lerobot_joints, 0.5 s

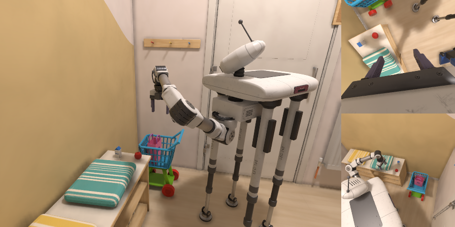R joints -13 118 59 110 52 106 34, 459 -288 883, 0 0 -100, -59 81 0, 80. Torso joints 324. Camera 1020 661 1259, -52 -78 -33, -84 55 2
{"j1.pos": -13.4, "j2.pos": 118.1, "j3.pos": 59.1, "j4.pos": 109.9, "j5.pos": 51.8, "j6.pos": 105.6, "j7.pos": 34.4, "grip.pos": 73, "t1.pos": 323.9}

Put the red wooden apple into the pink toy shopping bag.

{"j1.pos": -8.9, "j2.pos": 115.6, "j3.pos": 68.6, "j4.pos": 109.8, "j5.pos": 58.6, "j6.pos": 99.2, "j7.pos": 13.8, "grip.pos": 73, "t1.pos": 322.7}
